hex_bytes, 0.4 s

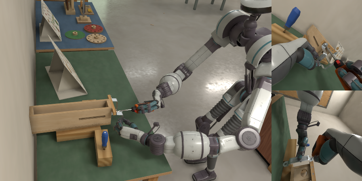R 138 919 1065, -89 20 -40, 26 -49 -83, 36, tips 15 31 152, 32 84 154, 6 90 154. L 51 990 1025, -33 22 92, 94 4 33, 2, tips 22 -47 153, 30 -68 155, 6 -69 154. Base. Camera 1888, 8 60 80, 99 -13 0

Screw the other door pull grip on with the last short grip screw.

80E80B79C800800800D447E67FD80580080080080080080081080C7F9800800800FFF800800800800800800800800800804801800
